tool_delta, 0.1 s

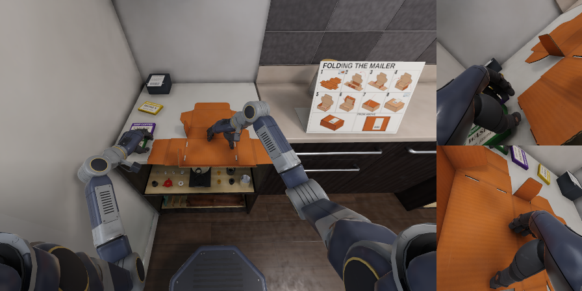R 11 538 456, -1 100 3, -90 -2 43, 92, tips 15 -7 125, 21 101 125, 4 101 125, -12 101 122, -28 101 104. L -297 527 441, 13 85 51, -21 53 -82, 30, tips 15 -24 124, 21 -69 125, 4 -70 125, -12 -70 122, -28 -72 109. Base. Camera 554, 0 77 63, 100 0 0

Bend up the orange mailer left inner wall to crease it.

R501498515503501500485t499508501i500500500m499499502r500500500l500501500 L503502506500500500501t500500500i500500500m500500500l500500500 B500500500
